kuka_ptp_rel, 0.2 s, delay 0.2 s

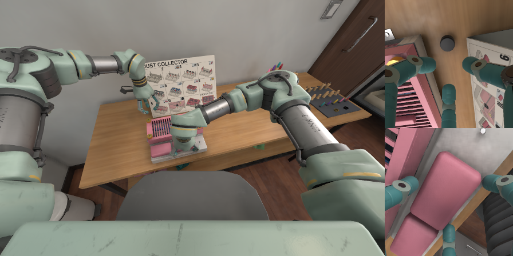R joints 88 8 -107 117 -143 93 72, 403 42 62, 25 7 -97, -93 -25 -26, 83, tips 0 -48 147, 44 26 147, -43 25 147. L joints 101 29 -118 73 -98 85 48, 601 226 116, 0 0 -100, 83 56 0, 36, tips 0 27 146, 22 -13 146, -22 -13 146. Torso joints 341. Base. Head 0 52. Camera 102 1 588, 61 0 -79, 0 -100 0

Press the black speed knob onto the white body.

R: PTP_REL {A1 2.36, A2 4.66, A3 1.68, A4 3.40, A5 3.86, A6 0.65, A7 -2.51}
R: GRIP(80.8)
L: PTP_REL {A1 -0.98, A2 0.02, A3 0.01, A4 -0.15, A5 -0.38, A6 -1.21, A7 -1.95}
L: GRIP(40.2)
